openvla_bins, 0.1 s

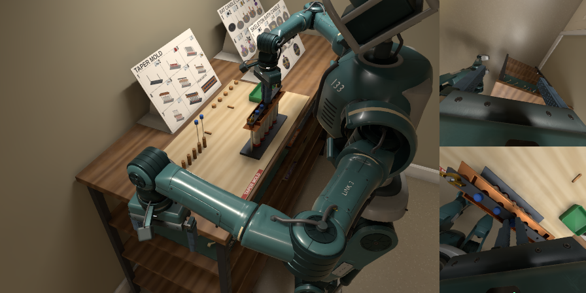R 168 -176 1278, 4 76 65, -41 -58 71, 12. L -113 197 759, 6 76 64, -95 -16 27, 110. Base. Camera 1742, -5 -76 -65

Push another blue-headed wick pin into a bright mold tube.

128 130 130 128 128 128 1 128 128 128 128 128 128 255 128 128 128
